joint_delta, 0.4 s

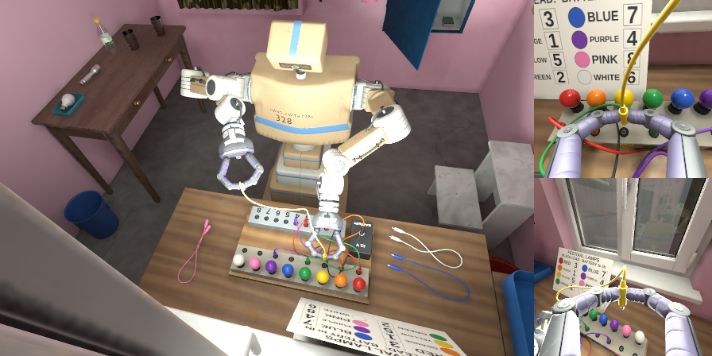R joints 136 13 -94 70 -51 -11 -138, 643 -50 397, 89 36 -30, 37 -93 -2, 4, tips 0 -11 129, 0 10 130. L joints 123 12 -124 84 -48 -29 -107, 675 174 112, 86 5 -51, 5 -100 -1, 5, tips 0 12 129, 0 -9 130. Torso joints 306. Base. Camera 1063 180 1048, -57 -22 -80, -23 97 -10

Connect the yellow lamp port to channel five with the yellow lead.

R481514488518490494505496t500507496i500486491 L482504489501520482495495t500483489i500527479 B500500500
